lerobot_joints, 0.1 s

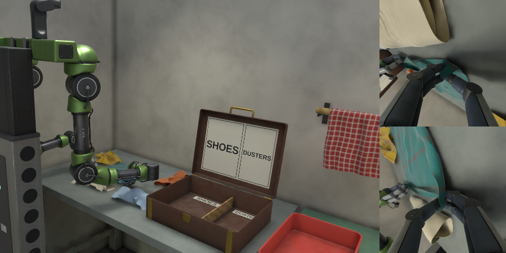R joints 21 -7 93 83 -107 84, 406 -136 811, 5 70 -71, -5 -71 -70, 0, tips 0 -2 145, 12 6 148, -12 5 147. L joints -4 -23 120 0 -68 -96, 407 108 810, 27 -66 -70, 44 73 -51, 0, tips 0 5 145, 12 -5 148, -12 -3 147. Torso joints 617. Base. Camera -783 -1378 1532, 80 56 -23, 58 -81 5
{"right_j1.pos": 21.4, "right_j2.pos": -6.7, "right_j3.pos": 92.9, "right_j4.pos": 83.0, "right_j5.pos": -106.8, "right_j6.pos": 84.0, "right_grip.pos": 0, "right_thumb_x.pos": 0.0, "right_thumb_y.pos": -2.1, "right_thumb_z.pos": 145.4, "right_index_x.pos": 11.5, "right_index_y.pos": 6.2, "right_index_z.pos": 148.1, "right_middle_x.pos": -11.5, "right_middle_y.pos": 5.1, "right_middle_z.pos": 146.7, "left_j1.pos": -4.3, "left_j2.pos": -22.6, "left_j3.pos": 119.9, "left_j4.pos": -0.3, "left_j5.pos": -67.7, "left_j6.pos": -96.1, "left_grip.pos": 0, "left_thumb_x.pos": 0.0, "left_thumb_y.pos": 4.7, "left_thumb_z.pos": 145.0, "left_index_x.pos": 11.5, "left_index_y.pos": -5.0, "left_index_z.pos": 148.4, "left_middle_x.pos": -11.5, "left_middle_y.pos": -3.3, "left_middle_z.pos": 146.9, "t1.pos": 616.7, "forward.pos": 0.0, "left.pos": 0.0, "turn_left.pos": 0.0}

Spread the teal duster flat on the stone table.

{"right_j1.pos": 21.4, "right_j2.pos": -6.6, "right_j3.pos": 92.9, "right_j4.pos": 83.1, "right_j5.pos": -106.9, "right_j6.pos": 84.2, "right_grip.pos": 0, "right_thumb_x.pos": 0.0, "right_thumb_y.pos": 12.0, "right_thumb_z.pos": 138.1, "right_index_x.pos": 11.5, "right_index_y.pos": -6.3, "right_index_z.pos": 142.2, "right_middle_x.pos": -11.5, "right_middle_y.pos": -5.4, "right_middle_z.pos": 142.1, "left_j1.pos": -4.1, "left_j2.pos": -23.4, "left_j3.pos": 119.7, "left_j4.pos": 1.3, "left_j5.pos": -60.9, "left_j6.pos": -106.3, "left_grip.pos": 0, "left_thumb_x.pos": 0.0, "left_thumb_y.pos": -8.4, "left_thumb_z.pos": 138.5, "left_index_x.pos": 11.5, "left_index_y.pos": 10.0, "left_index_z.pos": 141.1, "left_middle_x.pos": -11.5, "left_middle_y.pos": 8.2, "left_middle_z.pos": 141.2, "t1.pos": 616.7, "forward.pos": -0.1, "left.pos": 0.0, "turn_left.pos": 0.0}
